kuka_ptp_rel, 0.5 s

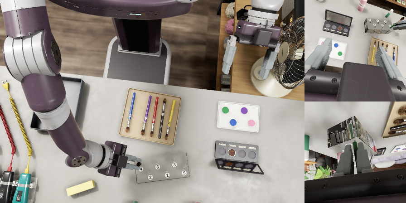R joints -17 73 18 54 72 40 -126, 545 106 77, 7 66 -75, -99 11 0, 13. L joints 81 9 38 133 -84 -53 7, 269 376 275, 79 -4 -61, 3 -99 11, 94. Torso joints 820. Camera 521 159 913, -21 -3 -98, -12 99 0

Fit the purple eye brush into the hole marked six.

R: PTP_REL {A1 1.04, A2 -1.79, A3 1.38, A4 1.36, A5 0.45, A6 0.28, A7 -2.03}
L: PTP_REL {A1 0.00, A2 -0.02, A3 0.03, A4 0.02, A5 0.03, A6 0.00, A7 -0.05}
